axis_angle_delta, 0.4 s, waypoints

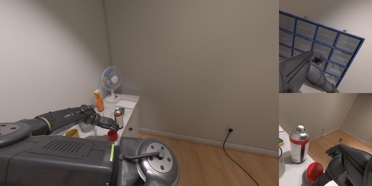R 357 -487 919, 9 -32 -94, -96 -27 0, 81, tips 13 -10 103, 18 89 104, 3 90 105, -11 90 102, -24 88 86. L 498 -91 1232, 45 -74 -49, -87 -48 -8, 81, tips 13 10 103, 18 -89 104, 3 -90 105, -11 -90 102, -24 -88 86. Camera 74 -90 1374, 20 -88 -43, -98 -22 0

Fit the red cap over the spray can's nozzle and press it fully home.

right position: -0.3 0.2 -0.3; rotation: 0.66 0.38 -0.64 0.2
left position: 0.0 0.0 0.0
